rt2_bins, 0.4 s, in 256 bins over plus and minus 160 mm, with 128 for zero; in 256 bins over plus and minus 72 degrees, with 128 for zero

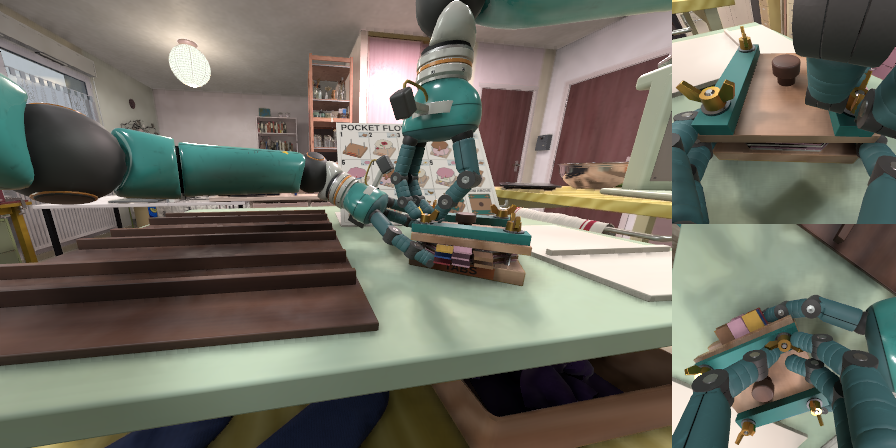R 489 -88 876, 0 0 -100, 70 71 0, 6, tips 0 -12 145, 12 14 147, -12 8 145. L 527 -105 822, -32 -85 -42, -92 39 -7, 118, tips 0 69 145, 12 -67 145, -12 -65 148. Base. Camera 183 9 924, 97 9 -23, 9 -100 0

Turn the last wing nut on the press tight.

0 128 128 128 128 128 119 255 128 128 128 128 128 128 128 128 128 128 128 128 128 128 128 45 128 128 128 128 128 128 128 128 128 128 128 128
